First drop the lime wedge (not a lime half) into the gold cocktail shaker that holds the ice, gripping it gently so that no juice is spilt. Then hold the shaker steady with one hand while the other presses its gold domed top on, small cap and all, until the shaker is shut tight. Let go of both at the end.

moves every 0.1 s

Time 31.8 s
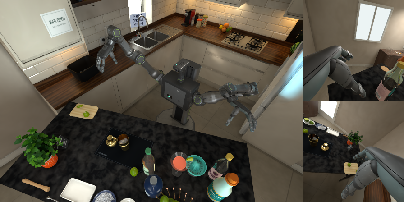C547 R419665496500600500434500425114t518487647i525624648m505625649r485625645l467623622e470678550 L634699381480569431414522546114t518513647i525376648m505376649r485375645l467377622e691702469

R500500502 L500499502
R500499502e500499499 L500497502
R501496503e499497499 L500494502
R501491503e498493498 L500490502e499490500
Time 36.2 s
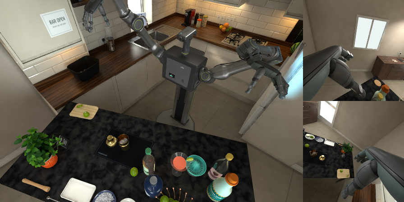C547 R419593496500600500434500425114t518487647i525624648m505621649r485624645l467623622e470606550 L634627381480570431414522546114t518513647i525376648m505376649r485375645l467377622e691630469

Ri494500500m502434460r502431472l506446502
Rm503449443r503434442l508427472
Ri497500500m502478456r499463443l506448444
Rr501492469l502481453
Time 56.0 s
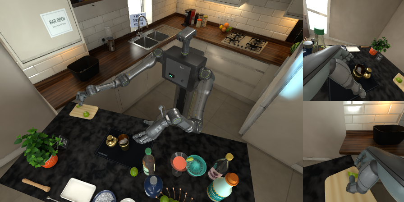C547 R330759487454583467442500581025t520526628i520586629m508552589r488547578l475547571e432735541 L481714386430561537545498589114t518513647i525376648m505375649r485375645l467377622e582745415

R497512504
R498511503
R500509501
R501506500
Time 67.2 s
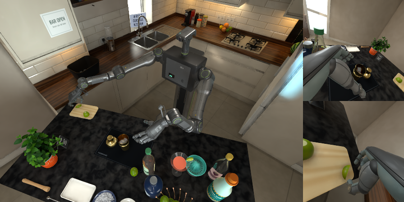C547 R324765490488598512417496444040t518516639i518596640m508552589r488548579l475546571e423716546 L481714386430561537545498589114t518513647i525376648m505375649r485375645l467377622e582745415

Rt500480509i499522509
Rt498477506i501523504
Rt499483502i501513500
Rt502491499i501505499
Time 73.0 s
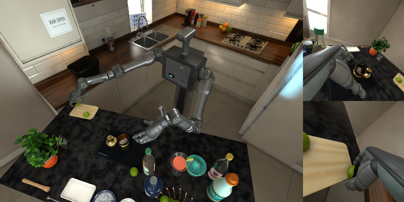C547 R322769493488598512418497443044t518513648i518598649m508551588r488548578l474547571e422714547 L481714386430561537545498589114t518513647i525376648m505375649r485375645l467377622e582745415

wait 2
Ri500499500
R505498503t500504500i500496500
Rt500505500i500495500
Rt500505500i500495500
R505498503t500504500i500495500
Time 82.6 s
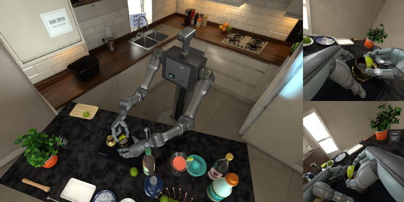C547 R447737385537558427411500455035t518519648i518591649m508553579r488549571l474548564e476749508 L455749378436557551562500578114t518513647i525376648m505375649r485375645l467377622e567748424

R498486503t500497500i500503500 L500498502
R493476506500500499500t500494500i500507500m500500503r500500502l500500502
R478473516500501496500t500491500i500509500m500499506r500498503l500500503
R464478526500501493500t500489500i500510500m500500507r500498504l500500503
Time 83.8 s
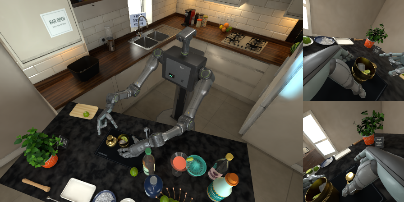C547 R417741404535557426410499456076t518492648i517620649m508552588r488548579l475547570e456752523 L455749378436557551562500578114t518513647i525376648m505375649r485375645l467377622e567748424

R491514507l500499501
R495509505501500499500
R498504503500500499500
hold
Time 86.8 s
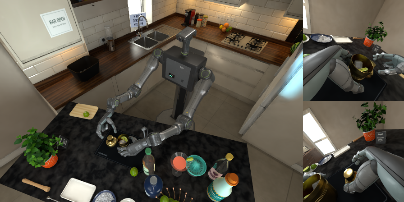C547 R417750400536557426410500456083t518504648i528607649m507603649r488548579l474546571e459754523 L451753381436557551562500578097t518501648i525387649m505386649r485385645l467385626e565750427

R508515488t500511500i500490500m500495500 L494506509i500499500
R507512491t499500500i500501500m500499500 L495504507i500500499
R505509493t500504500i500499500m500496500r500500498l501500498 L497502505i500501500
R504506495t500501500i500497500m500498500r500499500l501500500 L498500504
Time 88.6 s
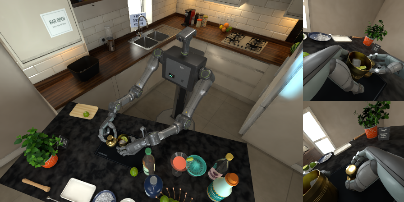C547 R420757395536557426410500456062t518515648i528596649m507595649r488548579l474546571e462754520 L449755384436557551562500578097t518501648i525387649m505387649r485386645l467387627e563751429

Rt500505500i500495500m500495500 L501499501t500495500i500504500m500505500r500505500
Rt500504500i500495500m500495500 Lt500495500i500504500m500505500r500505500l500503501
Rt500504500i500495500m500495500 Lt500495500i500504500m500505500r500505500l500505501
Rt500504500i500495500m500495500 Lt500496500i500504500m500505500r500505500l500507501
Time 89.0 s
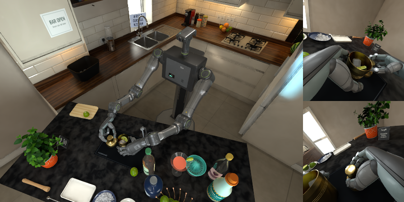C547 R420757395536557426410500456050t518521648i528589649m507588649r488548579l474546571e462754520 L449755384436557551562500578084t518494648i525392649m505394649r485393645l467394630e563751429

Rt500504500i500495500m500495500 Lt500496500i500504500m500505500r500505500l500506500
Rt500504500i500495500m500495500 Lt500496500i500504500m500505500r500505500l500505500
Rt500504500i500495500m500495500 Lt500496500i500504500m500505500r500505500l500504500
R501499501501500499500t500499500i500495500m500499500 Lt500496500i500504500m500505500r500505500l500505500
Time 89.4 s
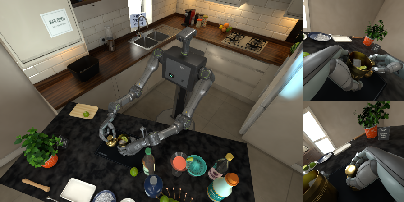C547 R420757395536557426410500456041t518524648i528583649m507583650r488548579l474546571e462754520 L449755384436557551562500578073t518490648i525397649m505400649r485400645l467401630e563751429

Ri500495500 Lt500496500i500504500m500505500r500505500l500505500
Rt500508499i499498500m500496499r500500499l501500499 Lt500496500i500504500m500505500r500505500l500505500
R501499502500500500500t501517497i499496499m500493498r500500496l501500497 Lt500496500i500505500m500505500r500505500l500505500
Rt501522495i499493498m500491497 Lt500501500i500505500m499500500r500505500l500505500
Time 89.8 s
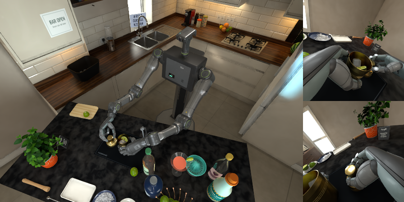C547 R420757395537557427410501456039t518524648i528581650m507582649r488548578l475546571e462753520 L449755383436557551562500578065t518486648i525402649m505404649r485405645l467407630e563751429

Rm500491497r500500496l501500497 Li500505500m500499500r500505500l500505500
Rt501520496i499490498m500489497r500500497l501501497 Lt500495500i500501500m500502500r500502500l500497500
Rr500500497l501501497 Lt500486499i500504499m500504499
Rr500500497l500501497 Lt501480498i500507499m500506499r500501500
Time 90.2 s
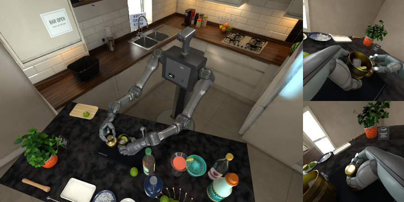C547 R420757395536557427410501456037t518526648i529581650m507582649r489548573l475547566e462754520 L449755383436557551562500578063t518485648i525404649m505405649r485409645l467408630e563751429

Rr500501497l500500497 Lt501480498i500509499r500503500
Rr500501497l500500497 Lt501480497i500511499m500508499l500501500
Rr499501497l500501497 Ll500502500
Lr500503499
R501492501t502530491i498486495m499485494r499501498l500501499
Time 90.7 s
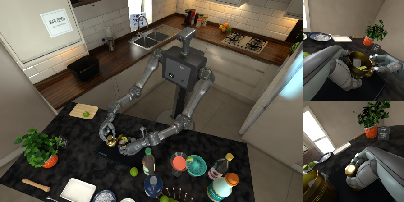C547 R420757395536557427410501456037t518526648i529581650m508582650r488549568l475548561e462754520 L449755383436557551562500578061t518484648i525405649m504405649r485410645l467409630e563751429

R501480501t503538487i497482494m499481492r500502499l500501499
R501462501t504538487r500502499
R501444502t504539487i498481494m500480492
R502433502r500501499
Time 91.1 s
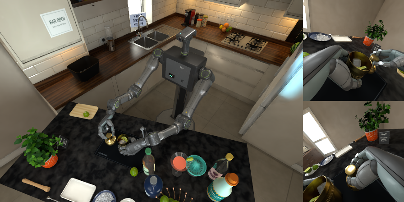C547 R420746395536557427410501456036t518527648i528580649m508581649r488551567l474549561e460750518 L449755383436557551562500578061t519484648i525405649m504405649r485410644l467409630e563751429

R503427502
R511430498
R524437493
R541452487
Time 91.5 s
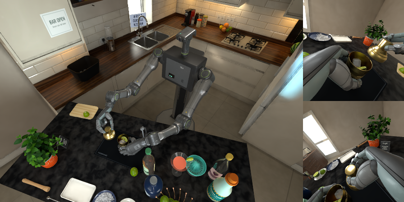C547 R423724394536557427410501456036t518527648i529580649m508581649r488551567l474549560e457740514 L449755384436557551562500578061t519484648i525405649m504405649r485410644l467409630e563751429

R555470482
R559486480
R555495481
R543499486
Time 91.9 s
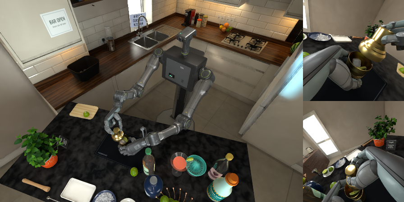C547 R441719387536557427410501456036t518527648i529580649m508581649r488551567l474549560e467738507 L449755383436557551562500578061t519484648i525405649m504405649r485410644l467409630e563751429

R531499491
R518501496
R509503499
R504505501 Lt499480497
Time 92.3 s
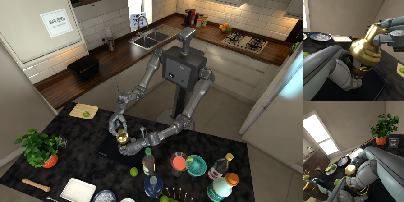C547 R447720385536557427410501456036t518527648i529580649m508581649r488551567l474549560e473739504 L449755383436557551562500578061t519484648i525405649m504405649r485410644l467409630e563751429

R501505501
Rt505539487
hold
hold
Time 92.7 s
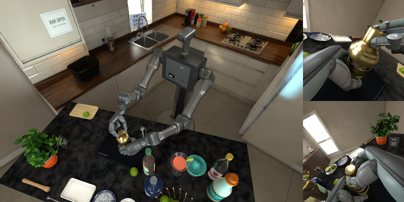C547 R447721384536557427410501456036t519527648i529580649m508581649r488551567l474549560e473740504 L449755383436557551562500578061t518484648i525405649m504405649r485410644l467409630e563751429

hold
hold
hold
R500499503
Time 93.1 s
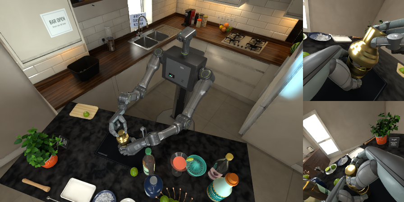C547 R447721384536557427410501456036t519527648i529580649m508581649r488551567l474549560e473740504 L449755383436557551562500578061t518484648i525405649m504405649r485410644l467409630e563751429

hold
hold
hold
hold
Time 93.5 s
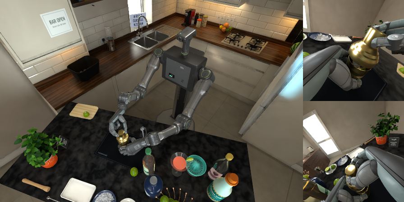C547 R447722385536557427410501456036t519527648i529580649m508581649r488551567l474549560e473740504 L449755383436557551562500578061t518484648i525405649m504405649r485410644l467409630e563751429

R500501503502503500500
R501504503503506500500
R502506503503508500500
R502507503502509500500
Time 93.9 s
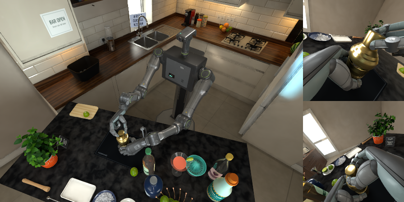C547 R447723385532559426408502461036t519527648i529580649m508581649r488551567l474549560e475741504 L449755383436557551562500578061t518484648i525405649m504405649r485410644l467409630e563751429

R502507502
R501506502
R500505502500498500500
R499504502500495500500
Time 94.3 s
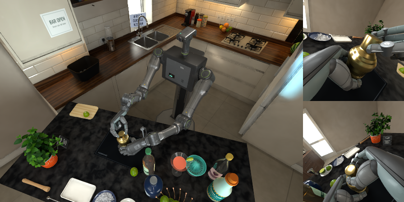C547 R447725385530560425407502464036t519526648i529580649m508581649r488551567l474549560e477742503 L449755383436557551562500578061t518484648i525405649m504405649r485410644l467409630e563751429

R498502502500492500500
R498503501500491500500
R499503501501490500500
R499503500501490500500
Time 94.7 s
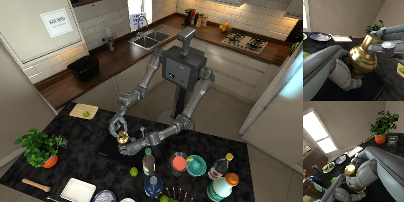C547 R447726385536560429410501455036t520526648i529580649m508581649r488551567l474549560e474742505 L449755383436557551562500578061t518484648i525405649m504405649r485410644l467409630e563751429

R499504500501490500500
R499505500500492499500
R500506501500497499500
R501504502500503499500
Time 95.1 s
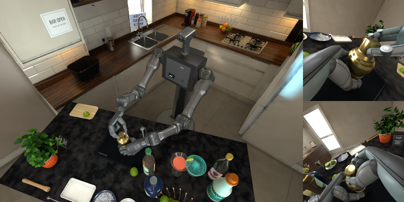C547 R447728385542560432414502449036t520526648i529580649m508581649r488551567l474549560e471741506 L449755383436557551562500578061t518485648i525405649m504406649r485410644l467409630e563751429

R502500503500507500500
R503499503500508500500i497482495m498482493
hold
R501499502
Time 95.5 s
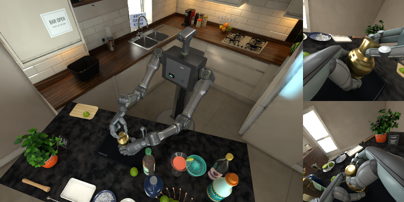C547 R447728385536560429410502456036t519526648i528580649m507581649r488551567l474549560e474742505 L449755383436557551562500578061t518485648i525405649m504406649r485410644l467409630e563751429

hold
hold
R500502502t504542485i497480494m500480493
R501505502t504543484
R501508502
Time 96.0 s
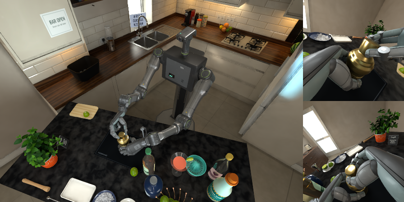C547 R447728385536560429410502456036t519527648i528580649m507581649r488551567l474549560e474743505 L449755383436557551562500578061t518485648i525405649m504406649r485410644l467409630e563751429

R500510502
R500513502
R499515501
R500517501 Lt501480497i499510499m501508498
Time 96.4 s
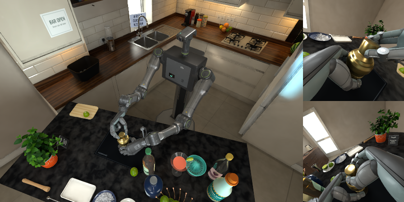C547 R447729385536559428410500456036t521527648i529581649m508581649r488551567l474549560e475744506 L449755384436557551562500578061t518484648i525405649m504405649r485410644l467409630e563751429

R500517501t502542484i497479493m499479491
R500517501
hold
hold
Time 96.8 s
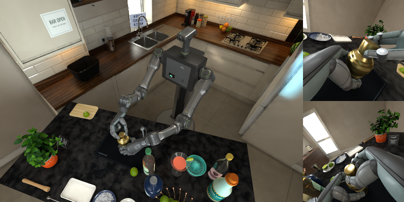C547 R447730385536559427410500456036t523527648i529581649m508581648r488551567l474549560e475745506 L449755384436557551562500578061t518484648i524405649m505405649r485410644l467409630e563751429

R500510501
R500506501
R500501501
R500497501
R500495502
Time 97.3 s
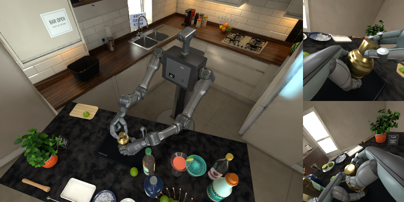C547 R447729385536560428410501456036t521527648i529580649m508581649r488551567l474549560e475744506 L449755384436557551562500578061t518484648i524405649m505405649r485410644l467409630e563751429

R500493502
hold
hold
hold
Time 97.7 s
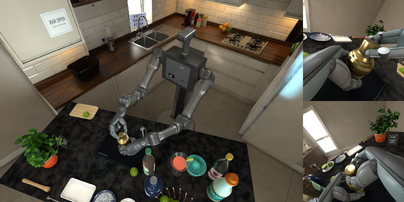C547 R447729385536560429410502456036t520527648i528580649m507581649r488551567l474549560e474743505 L449755383436557551562500578061t518485648i524405649m505406649r485410644l467409630e563751429

R501495503
hold
hold
R500498503t502522494i499489497m500489496 Lt500490499i500505499m500504499r500501500
R500499503t501500500i500499500m500499500 L501499501t499500500i499500500m500500501r500500501
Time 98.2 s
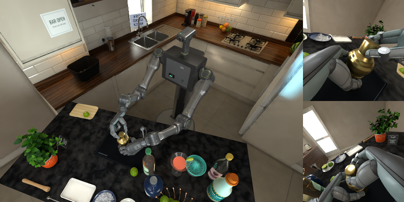C547 R447728385536560429410502456036t520527648i528581649m507581649r488551567l474549560e474743505 L449755383436557551562500578062t519485648i525405649m505406649r485410644l467409630e563751429

Rt500499500i500501500m500501500 Lt500501500i500499500m500499500r500499500l500499500
R500498504 L502498501i500499500m500499500
Rt500501500i500501500m500501500 Li500499500m500499500r500499499l500498500
R499498504i500501500m500501500 L502497501t500501500i500499500m500499500r500498500l500498500
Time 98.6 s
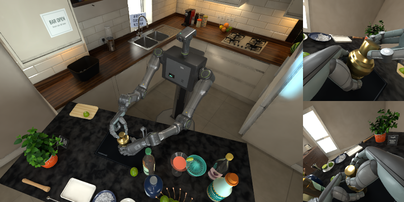C547 R447728386536560429410502456041t519524648i528583650m507583649r488551567l474549560e474743505 L449755383436557551562500578066t518487648i524403649m505404649r485409644l467407630e563751428

R497496507t500496500i500505500m500504500r500500501 L502497501t500505500i500495500m500495500r500494500l500494500
R495492511t500494500i500509500m500508500r500500504l500499502 L502497501t500508500i500492500m500492500r500488500l500489500
R492487517t499492500i500510500m500510500r500497507l501498506 L504495499t500509500i500490500m500490500r500485500l500485499
R490482523t499492500i500510500m500511500r500499504l500498504 L507492497t500509500i501490500m500490500r500486500l500486497
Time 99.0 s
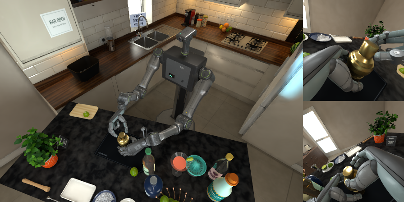C547 R445725389536560429410502456057t519517648i528593650m508593649r488549572l474548564e473743506 L450754382436557551562500578084t518496648i524393649m505394649r485394644l467392629e564751428

R486476530t499492500i500509500m500511500r500497505l501499506 L513487493t500509500i501490500m500489500r500488500l500489496
R483471535t499493500i500508500m500508500r500498504l501499505 L517481491t500510500i500490500m500489500r500489500l500491496
R482470536r500498504 L521471490500497500500t500509500i500493501m500490500r500491500l500493497
R485473533l500500502 L522461492500495500500i500495500r500494500
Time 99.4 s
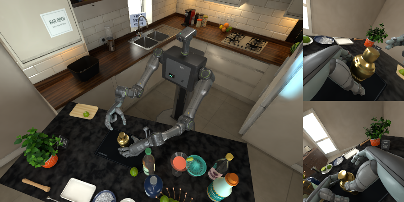C547 R440717399536560428410502456074t518510648i528602650m508602649r488547577l475546570e466743510 L455748379435557550561500579110t518509648i525380650m505381650r485381644l467381624e567749425

R489479526r500501502 L522454495500493500500l500498499
R492484519l500500501 L521451496500492500500
R495490511 L518455498500493500500
R497495506 L515461498500494500500
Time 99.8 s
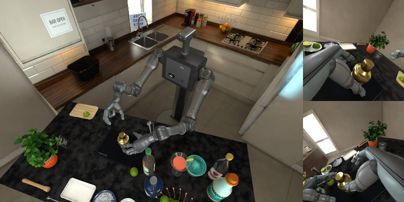C547 R437712405536560429410502456075t517509648i528602650m508602649r488548579l475546571e461742513 L461733377431557544554500584110t518510648i525385651m505379649r485379644l467380624e571747421

L511470500500495500500
L509478501
L506486501500498500500
hold
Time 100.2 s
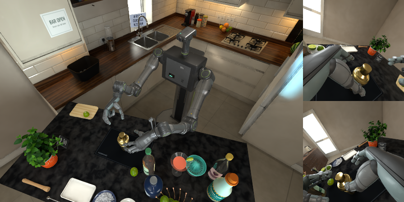C547 R437712405536560429410502456075t517509648i528602650m508602649r488548579l475546571e460742513 L464727376429557542551500586110t518510648i525385651m505379649r485379644l467380624e572745419

hold
hold
hold
hold
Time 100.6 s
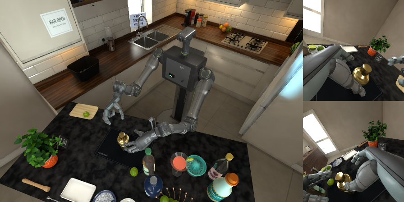C547 R437712405536560429410502456075t517509648i528602650m508602649r488548579l475546571e460742513 L464726376429557542551500586110t518510648i525385651m505379649r485379644l467380624e573745419

hold
hold
hold
L500499502
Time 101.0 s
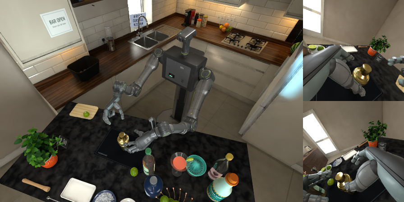C547 R437712405536560429410502456075t517509648i528602650m508602649r488548579l475546571e460742513 L464726376429557542551500586110t518510648i525385651m505379649r485379644l467380624e573745419

done
